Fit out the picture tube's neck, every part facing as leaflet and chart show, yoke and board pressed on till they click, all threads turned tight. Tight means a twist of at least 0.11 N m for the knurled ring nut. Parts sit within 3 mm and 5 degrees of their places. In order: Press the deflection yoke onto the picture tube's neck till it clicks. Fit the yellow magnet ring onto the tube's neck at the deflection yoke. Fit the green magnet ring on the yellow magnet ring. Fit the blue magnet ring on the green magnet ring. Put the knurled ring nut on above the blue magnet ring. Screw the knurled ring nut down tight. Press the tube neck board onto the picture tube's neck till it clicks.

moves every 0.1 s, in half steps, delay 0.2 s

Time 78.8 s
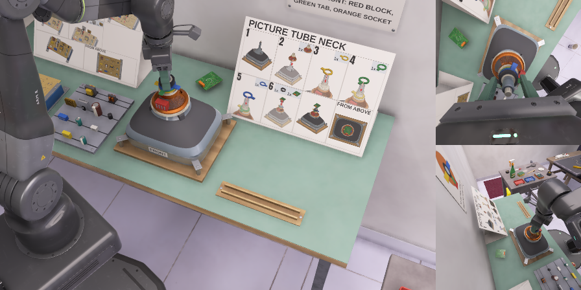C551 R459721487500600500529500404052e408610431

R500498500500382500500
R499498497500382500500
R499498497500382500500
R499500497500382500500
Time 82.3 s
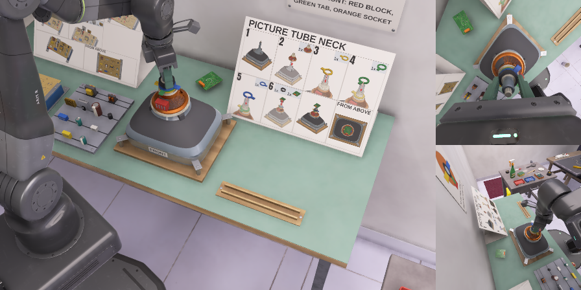C551 R459722487500600500515500401040e408610431

R499498497500606500500
R499498497500608500500
R499498497500608500500
R499498497500606500500
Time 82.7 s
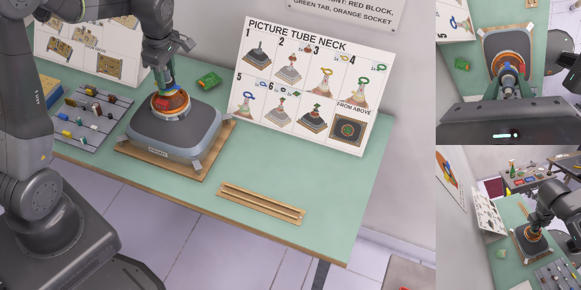C551 R459722487500600500439500421040e408610431

R499498497500606500500
R499498497500606500500
R499498497500600500511
R499498497500562500500
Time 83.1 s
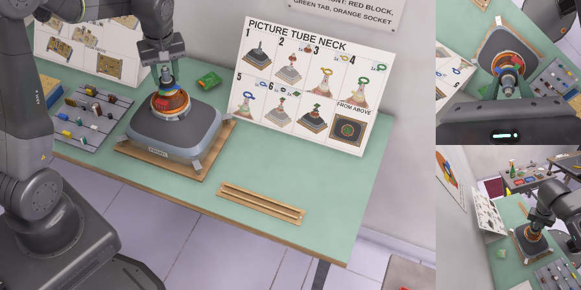C551 R459722487500600500401500489040e408610431

R499498497500522500500
hold
hold
hold
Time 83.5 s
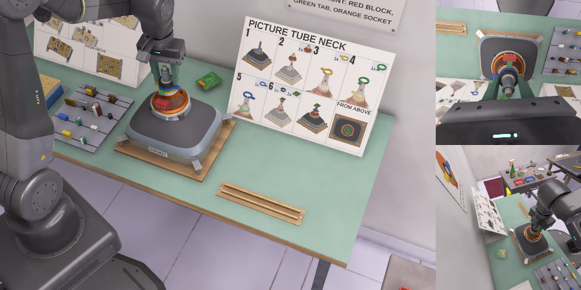C551 R459722487500600500404500527051e408610431

hold
hold
R499498497500452500500
R499498497500404500500
R499498497500386500500
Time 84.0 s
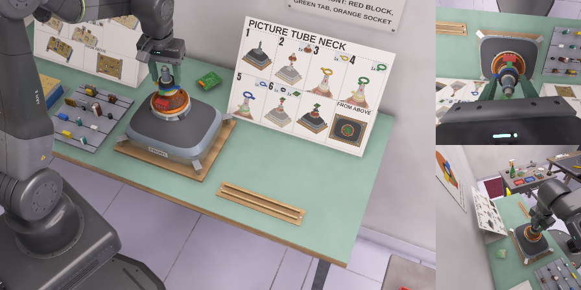C551 R459722487500600500401500513051e408610431

R498500499500384500500
R500500500500384500500
R501500498500384500500
R499498497499384502500
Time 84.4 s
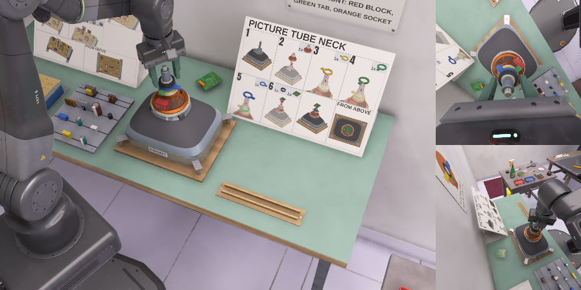C551 R459722487500600500426500433051e408610431

R499498497499386502500
R498498499500386500500
R498498499500384500500
R499498497500384500500
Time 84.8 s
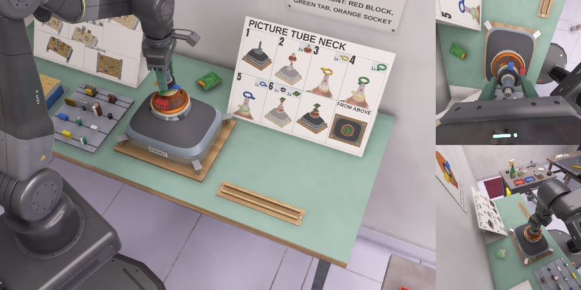C551 R459722487500600500504500400051e408610431

R501500498500384500500
R501500498500384500500
R498500499500386500500
R498498499500386500500
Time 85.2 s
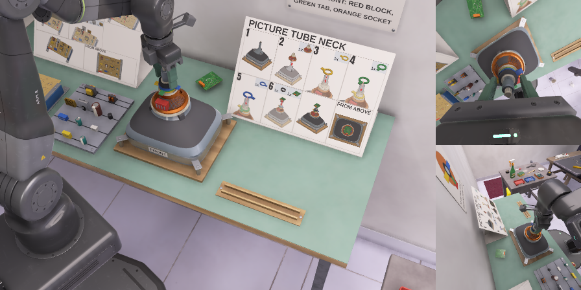C551 R459722487500600500579500439051e408610431

R499498497500384500500
R501498498500384500500
R501500498500384500500
R498500499500386500500
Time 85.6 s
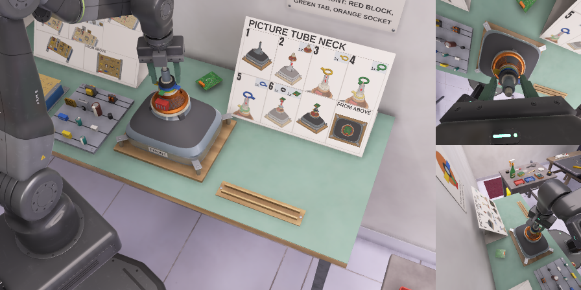C551 R459722487500600500598500521051e408610431

R498498499500386500500
R499498497500384500500
R501498498500384500500
R501500498500384500500
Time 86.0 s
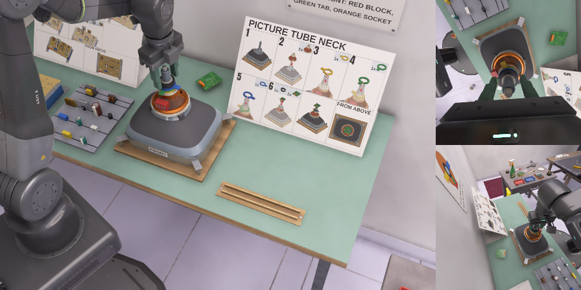C551 R459722487500600500547500588051e408610431

R498500499500392500460
R498498499500434500460
R499498497502478501460
hold
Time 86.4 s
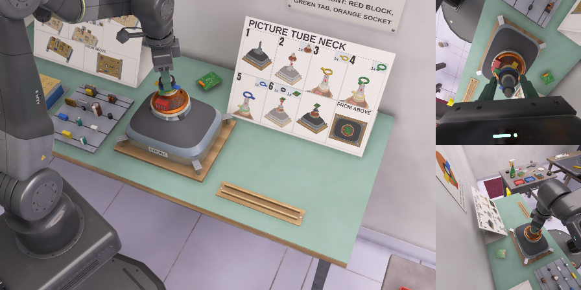C551 R459722487500600500477500597051e408610431

R499500497500500500490
R499500497500500500490
R499500497500500500490
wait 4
R499500497500546500500
R499500497500592500500
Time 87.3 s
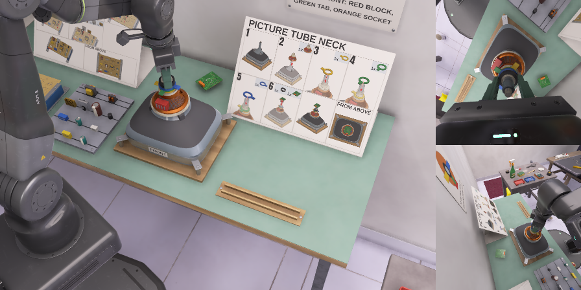C551 R459722487500600500475500597040e408610431

R499500497500608500500
R499500497500610500500
R499500497500610500500
R499500497500610500500
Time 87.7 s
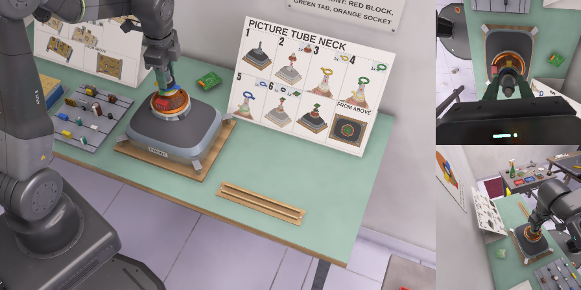C551 R459722487500600500548500588040e408610431

R499500497500610500500
R499500497500610500500
R499500497500610500500
R499500497500610500500
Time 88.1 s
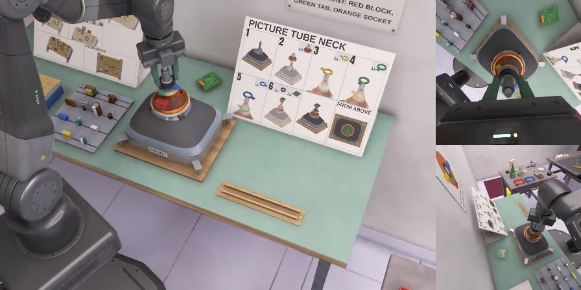C551 R459722487500600500597500523040e408610431

R499500497500608500500
R499498497500608500500
R499498497500610500500
R499498497500610500500
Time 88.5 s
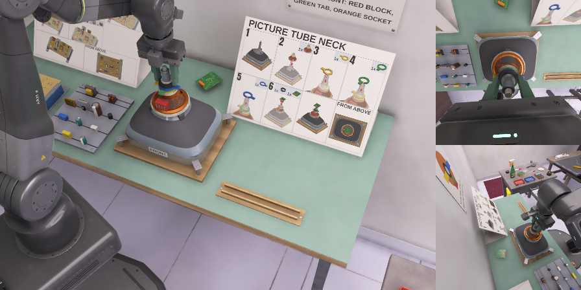C551 R459722487500600500583500445040e408610431

R499498497500610500500
R499498497500610500500
R499498497500610500500
R499498497500606500500
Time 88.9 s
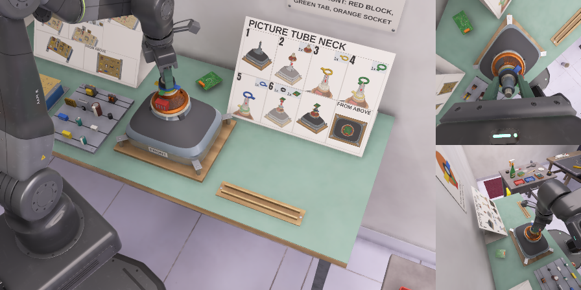C551 R459722487500600500515500401040e408610431

R499498497500592500500
R499498497500576500500
R499498497500568500500
R499498497500566500500
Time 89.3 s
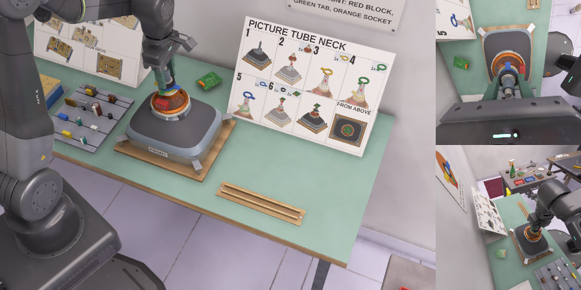C551 R459722487500600500448500415040e408610431

R499498497500566500500
R499498497500566500500
R499498497500566500500
R498498499500564500500
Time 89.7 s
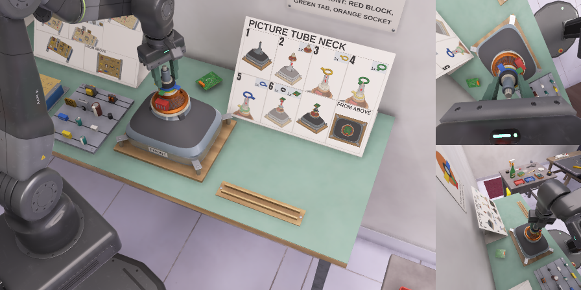C551 R459722487500600500414500449040e408610431

R499498497500484500500
hold
hold
hold
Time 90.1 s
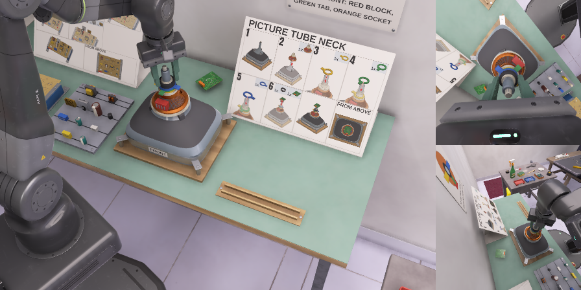C551 R459722487500600500411500454040e408610431

hold
R498498499500498500518
hold
hold
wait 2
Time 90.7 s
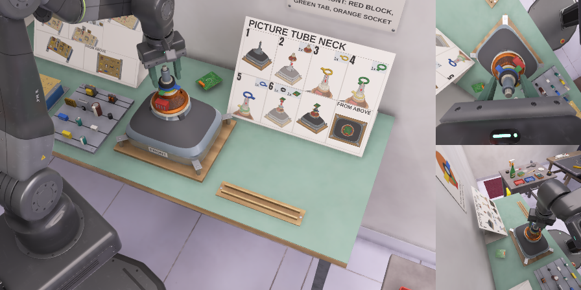C551 R459722487500600500412500453058e408610431

hold
R501482498
R501462498500498500500
R501440503500488500500
R504430512500476500516
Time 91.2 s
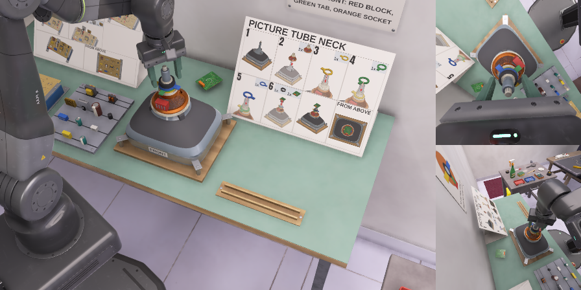C551 R459719487500600500412500453058e407609429

R512436529500470500500
R520454547500466500500
R529482567500460500500
R535508585500452500500
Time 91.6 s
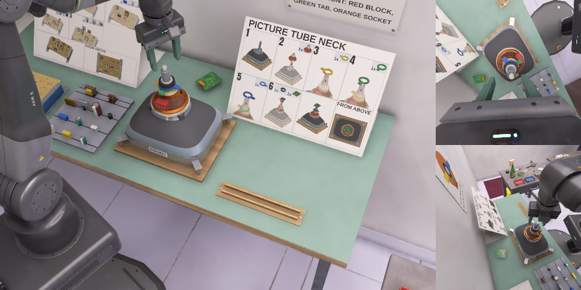C551 R461706492500600500422500438058e407609429

R540532595500440500500
R541548598500432500500
R539564593502428501500
R535576585503428499500
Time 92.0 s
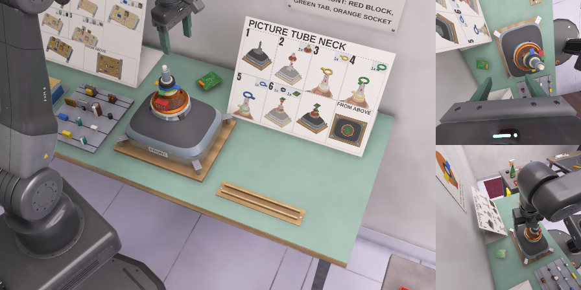C551 R469709511500600499453499412074e415618447

R531588575503428499500
R528598565502428501500
R525606555502428501500
R520610547503432499500
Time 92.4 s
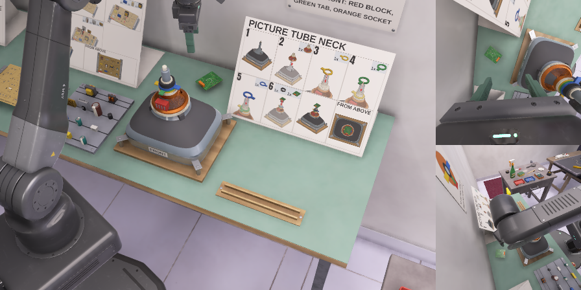C551 R476727529500600499505499400074e424633465

R515612538503440499500
R514610531503448499500
R511596521503460499500
R507576514501472498500
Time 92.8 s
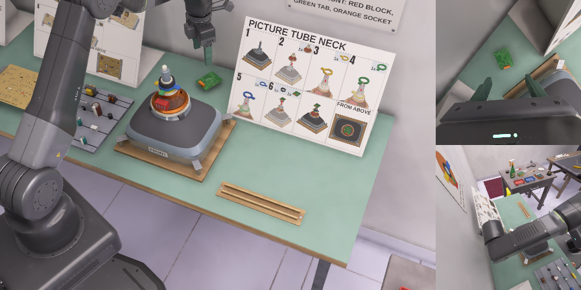C551 R480751539499600500552500414074e430649478

R503554508500486500500
R502536505
R502516501
hold
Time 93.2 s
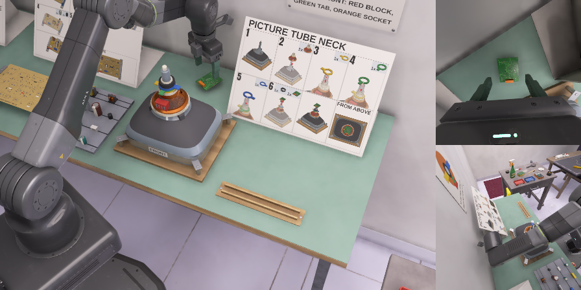C551 R482766543499600500566500425074e433658483

R499498497
hold
R499500497
R501510498
R501520496
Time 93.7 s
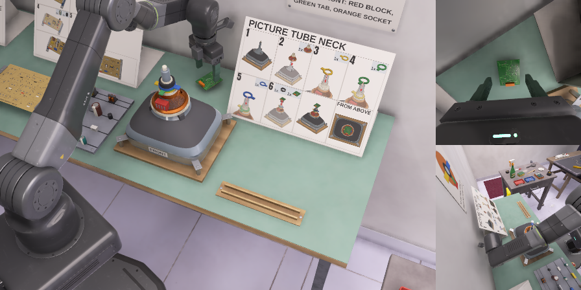C551 R482768543499600500566500425074e433658483

R501530496501502498500
R501534498
R501528498
R501518498
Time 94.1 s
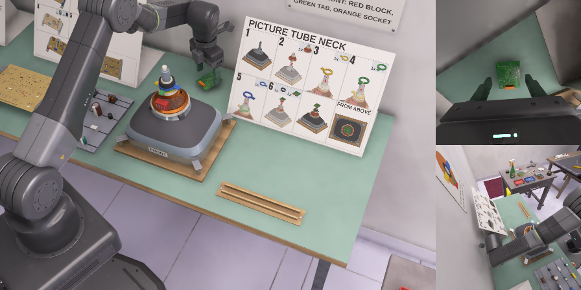C551 R482773543500600500565500424074e434662485

hold
hold
R499498497500500500460
R501498498500500500460
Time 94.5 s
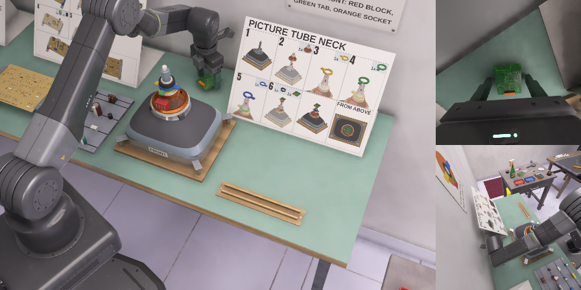C551 R482777543500600500565500424074e434663485

R500498500500500500460
R498498499500500500460
R499498497500500500490
R499498497502500501490
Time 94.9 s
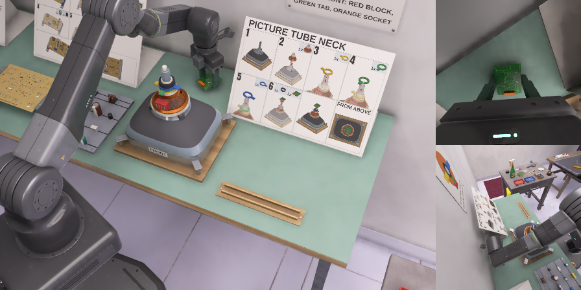C551 R482777543500600500565500424055e434663485

R501498498502500501490
R501498498500500500500
hold
hold
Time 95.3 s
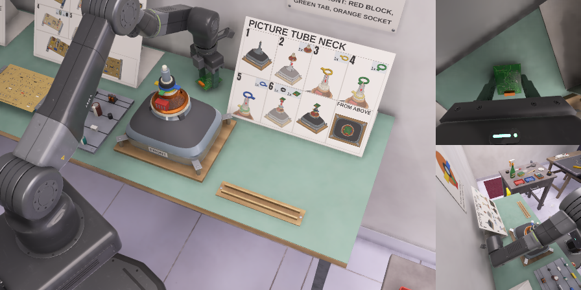C551 R482777543500600500565500424055e434663485

hold
hold
R499482497
R498462495
R495440490500496500500
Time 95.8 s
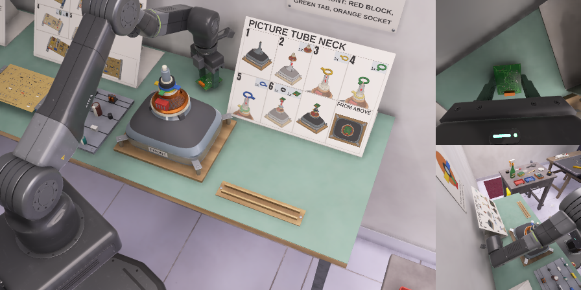C551 R482776543500600500565500424055e434662485

R494426483500492500500
R488408470500490500500
R481398456500488500500
R477394448500484500500
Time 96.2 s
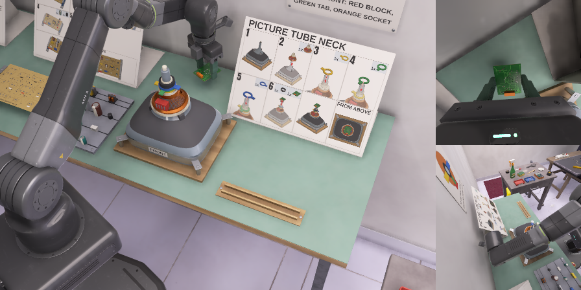C551 R481760539500600500569500427055e431651479

R477394444499482502500
R476396441499482502500
R473398438498482499500
R472400435498482499500
